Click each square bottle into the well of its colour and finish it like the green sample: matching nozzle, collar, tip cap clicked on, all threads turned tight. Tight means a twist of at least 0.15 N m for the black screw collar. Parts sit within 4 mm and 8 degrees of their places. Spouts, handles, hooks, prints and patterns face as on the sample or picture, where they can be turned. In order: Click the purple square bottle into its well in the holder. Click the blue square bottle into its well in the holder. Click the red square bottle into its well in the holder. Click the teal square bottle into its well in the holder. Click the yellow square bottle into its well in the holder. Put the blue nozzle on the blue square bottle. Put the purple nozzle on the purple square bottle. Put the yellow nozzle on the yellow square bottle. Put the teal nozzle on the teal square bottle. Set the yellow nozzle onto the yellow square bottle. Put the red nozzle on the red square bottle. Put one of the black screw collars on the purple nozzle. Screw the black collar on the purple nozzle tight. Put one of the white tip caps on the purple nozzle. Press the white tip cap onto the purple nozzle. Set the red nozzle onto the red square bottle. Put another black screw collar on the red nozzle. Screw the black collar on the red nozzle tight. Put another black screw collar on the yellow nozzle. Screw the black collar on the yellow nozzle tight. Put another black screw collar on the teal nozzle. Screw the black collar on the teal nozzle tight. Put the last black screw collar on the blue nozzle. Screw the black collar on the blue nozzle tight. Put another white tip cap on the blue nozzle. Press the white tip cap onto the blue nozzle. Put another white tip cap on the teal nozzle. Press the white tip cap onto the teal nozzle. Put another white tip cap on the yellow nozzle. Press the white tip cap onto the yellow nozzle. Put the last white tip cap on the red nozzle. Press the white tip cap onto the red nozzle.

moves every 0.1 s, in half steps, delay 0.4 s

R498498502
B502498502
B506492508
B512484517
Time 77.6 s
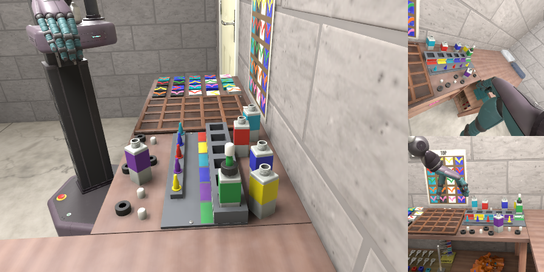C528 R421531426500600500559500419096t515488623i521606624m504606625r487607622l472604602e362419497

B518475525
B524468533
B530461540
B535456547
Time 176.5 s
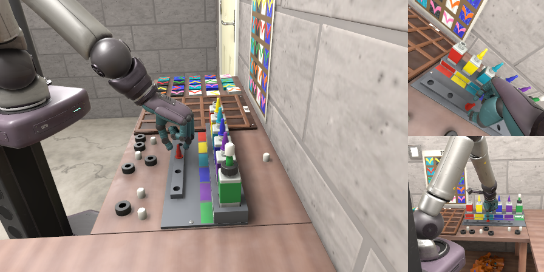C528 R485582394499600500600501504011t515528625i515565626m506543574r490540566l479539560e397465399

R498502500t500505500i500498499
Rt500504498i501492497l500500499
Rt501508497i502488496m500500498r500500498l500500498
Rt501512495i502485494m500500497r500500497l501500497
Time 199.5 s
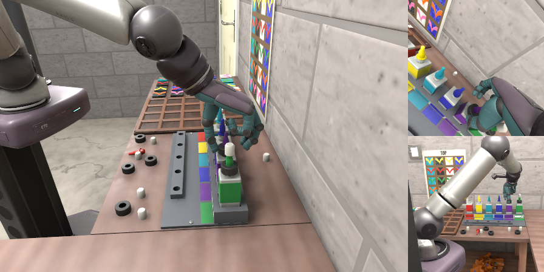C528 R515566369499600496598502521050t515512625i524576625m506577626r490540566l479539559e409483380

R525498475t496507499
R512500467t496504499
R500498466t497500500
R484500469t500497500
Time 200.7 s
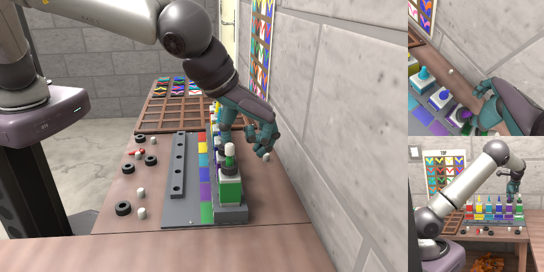C528 R518567363493600498597508521041t510520624i524576625m506577626r490540566l479539559e414487379

Rt500504500
R494498500500500496500t497504500
hold
hold
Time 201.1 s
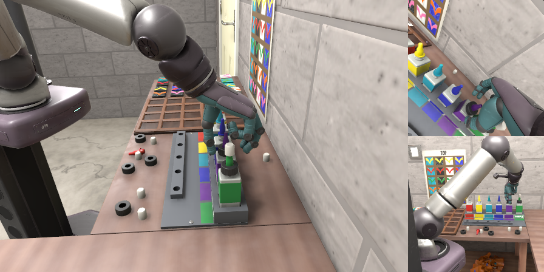C528 R512566366502600496598499522049t517513625i524576625m506577626r490540566l479539559e407483379

R496498500500484500500t499505500i500495500m500494500
R496498500500466500500
R496498498500454500500t500506500i500495500m500494500
R498498498500454500500t500506500i500495500m500494500
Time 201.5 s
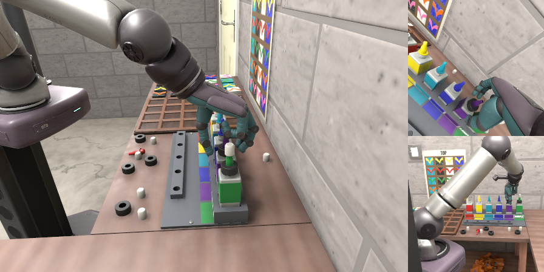C528 R511566365505600495598496521045t515516625i524576625m506577626r490540566l479539559e402482378

R498498500500468500500t500506500i500495500m500494500
Rt500506500i500495500m500494500
R498500502500498500500t500506500i500495500m500497500
Rt500506499i500499500m500499499
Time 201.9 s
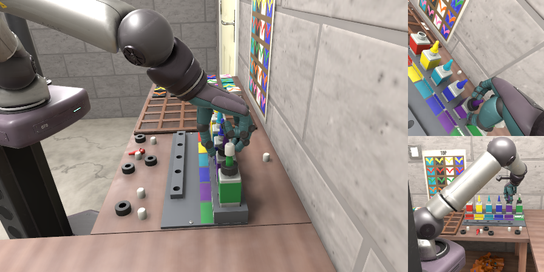C528 R511566365506600496591496542031t515523625i524570625m506569626r490540566l479539559e402488372

R496500502500508500500i499497499m500496498
R498498500500512500500t501513496i499493498m500492497r500500498l500500498
R498498502500524498500t502520493i498489497m499488496r500500497
R498498502500540500500t503521493i498489497m499487496r500500497l501500497
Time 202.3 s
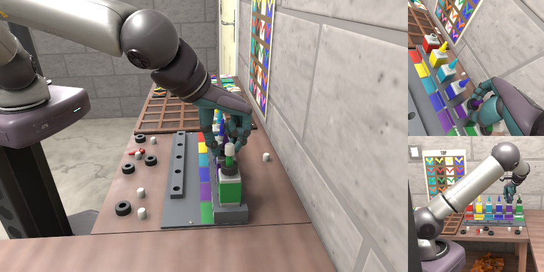C528 R511566365506600496588496548023t515528625i524566626m506566626r490540566l479539559e403490370

R498500504500568500500t503518494i499491497m499489496r500500497
R500500504498594502500t504520493i499490497r500500497l501500498
R500500502498602500500t505521493m500488495r500500497l500500498
R500498500498598500500t507521493r500500497l500500498
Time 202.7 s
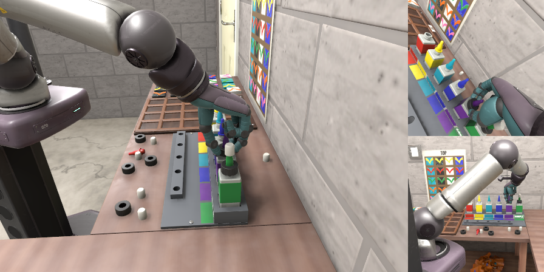C528 R511566365506600496593496537020t514530624i524565625m506565626r490540563l479540557e402486373

R500496498500584498500t510521493r500500497l500500498e558456637
R498496498498556498500
Rt513521493r500501498l500501498
R498496500t515521493i497491497
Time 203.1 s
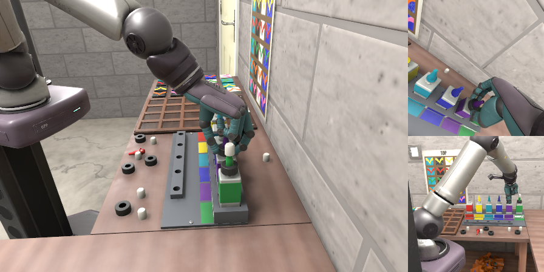C528 R511566366502600494599497490019t509530624i525563625m506566626r491540560l479540555e406475388

hold
Rt516521493m499488495r499501499l500501499
hold
Rt515519494m499490496
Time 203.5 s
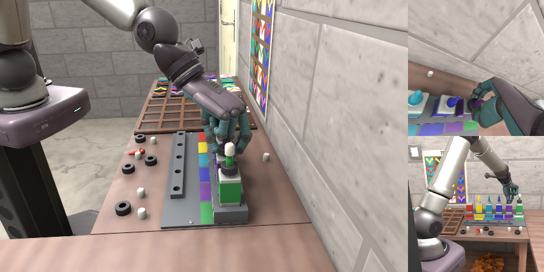C528 R511566365501600493592496461018t508531623i525564625m507565625r491540558l479540552e414469406

Rt507509498i499496499m500495498
R498496502500500500500t499500500i500501500m500501500r501500501l500499500
Rt500498500i500503500m500503500
R498494502502502500500t501496500i500504500m500505500
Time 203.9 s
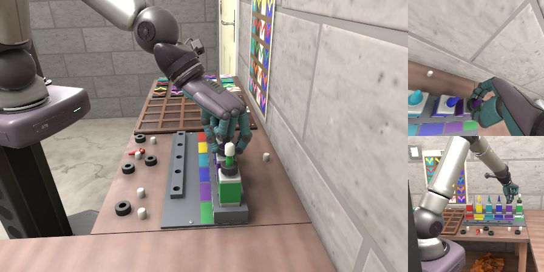C528 R511566365501600492592496461019t509530624i525565625m506564625r490541557l478541551e414469406

R496474500506500502500t504493500i500507500m500506500r500499502l501499503
R494446500514498503500t506493500i499504500r500498503
R486424505514486503500t505496501m500502500r499499506l500501504
R475420513510472501500t503499501l500499505
R467438520504460500500t502501500l500499504
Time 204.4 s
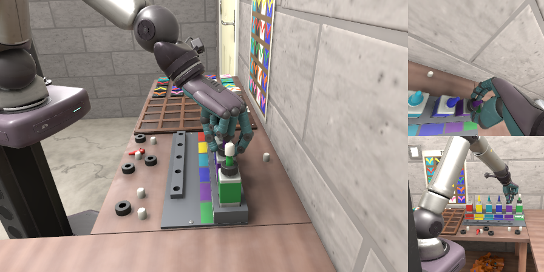C528 R511566366501600493592496461026t508527624i525568625m506568625r491541557l478540551e414469406

R463460522502456500500t501501500r500500502
R461490522500456500500r500500502l500500502
R463514522500456500500
R469534518500464500500
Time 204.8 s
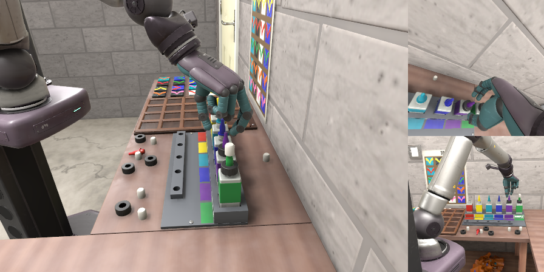C528 R508554367500600499595500470035t514522624i524572625m506572626r490540563l479539557e407467402

R479548513502474500500
R488540507
hold
R498506500
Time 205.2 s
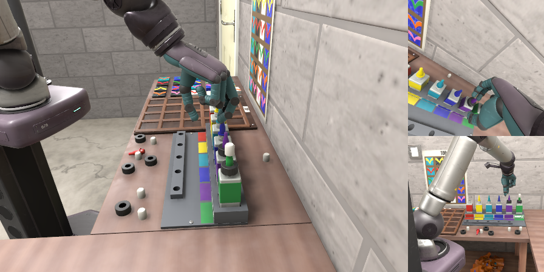C528 R502553371500600499600500495034t514522624i524572625m506572626r490540566l478539560e398467396

R498500500
hold
hold
Rt501498500i500502501m500498499
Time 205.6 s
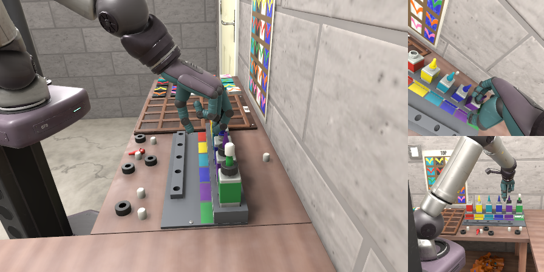C528 R501559372500600500600500504034t514522624i524572625m506572626r490540566l478539560e396469391

Rt500490502i498512503m499487491
Rt500477501i495524501m499476474
Rt500471499i495528498m500478462
Rt501476497i494520496m501487465
Ri495510497m501495479
Rm500499489
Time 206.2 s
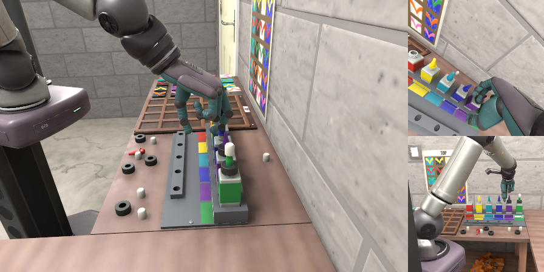C528 R500559372500600500600500503044t514512626i522585628m505557614r490540566l478539560e396469391

Rm500500494
Rt500502501i500498501
R488496507t500511501i500489501
R475494517498500500500t500512501i500489501
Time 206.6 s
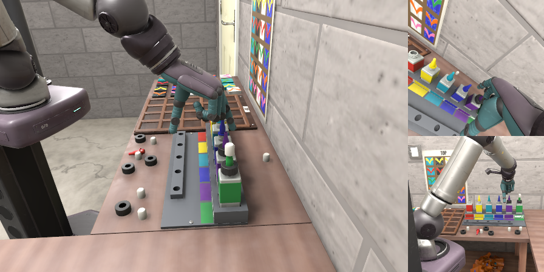C528 R500559372500600500600500503070t515489623i516605624m506543579r490540566l478539560e396469391

R456500529t500513501i500486501
R442512537498502500500i500487500
R434526542500504500500i500487500
R432534544t499502498i500489500
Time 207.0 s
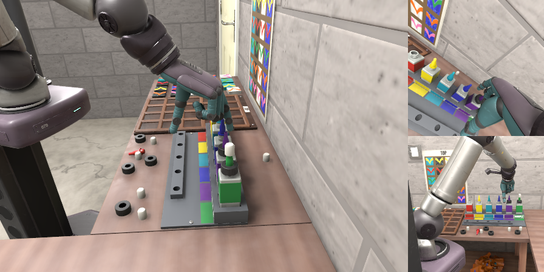C528 R500559373500600500600500503062t515493624i515597625m506544574r490540566l478539560e396469391

R432538544t499507499i500488500
R432540544500502500500t500509500i500495500
R432542544500504500500t500511500i500495500
R434542544t500511500i500497500
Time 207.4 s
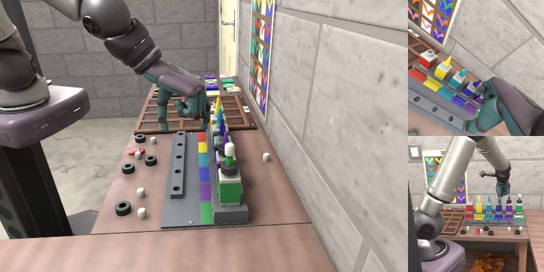C528 R491561379500600499600500502043t515504625i515581625m506544574r490540566l478539560e390465395

R434544544t500510500
R436544542500502502500t500502499i500493499
R434546542t500500499i500499500
R436546542500504500500t500504499i500496499
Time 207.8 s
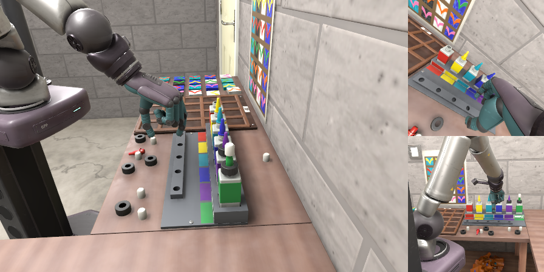C528 R479568386500600499600500500028t515515625i515573626m506544574r490540566l478539560e384462399

R440544537t500500501i500502500
R448540535t500503500i500497499
R459536526502502500500t500500501i500502500
R469530520t500501500
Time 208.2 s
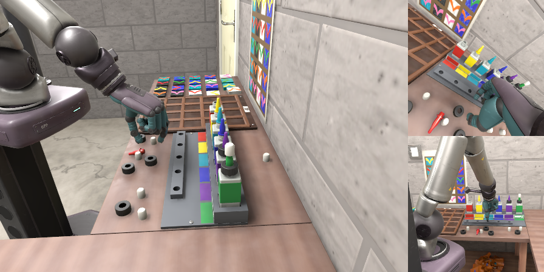C528 R467577395500600499600500499020t515521624i515569625m506544574r490540566l478539560e380461401

R481520513
R488510507i499501501
hold
hold
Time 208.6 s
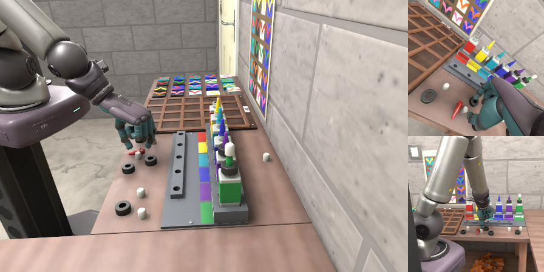C528 R460584400500600500600500497019t515523625i516569625m506544574r490540566l478539560e378462398

hold
R500514500t500503500i500496500
R500528500t500505500i500493500
R500532500t500505500i500493500
R498522498t500505500i501493500
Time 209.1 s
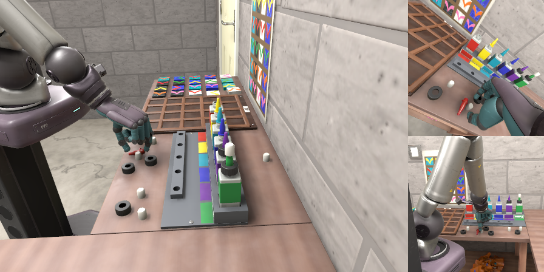C528 R458585401500600500600500497019t515523624i515571626m506544574r490540566l478539560e378462398

Rt500504500i501493500
R498502500498500500500t500504500i501493500
R498502500t500504500i501493500
Rt500501500i500497499
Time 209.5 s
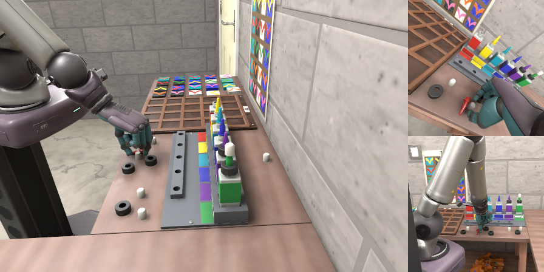C528 R459589401500600500600500497011t515528624i515564626m506544574r490540566l478539560e382465394

Rt500505498i500493497m500500499l501500499
Rt501510497i501490496m500500497r500500498l501500497
Rt501513496i502489496r500500497
Rm500500497r500500497l501500497
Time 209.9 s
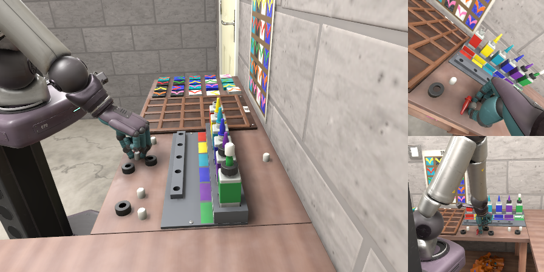C528 R458590400500600499600500497005t515531625i516559627m506544574r490540566l478539560e382465394

Ri502489496m500500497r500500497l501500497
Rm500500497r500500497
R498496498m500500497r500500497l500500498
R500488494m500500497r500501497l500500498
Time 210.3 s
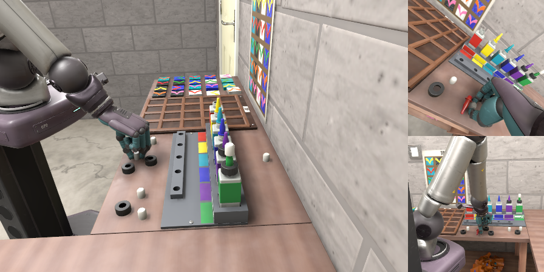C528 R458590400500600499600500497004t515531624i516557625m506544572r490540564l479539557e383465394

R509466487
R523442481m500500497r500501498l500501498
R546426469
R566422458m500500497r500501498
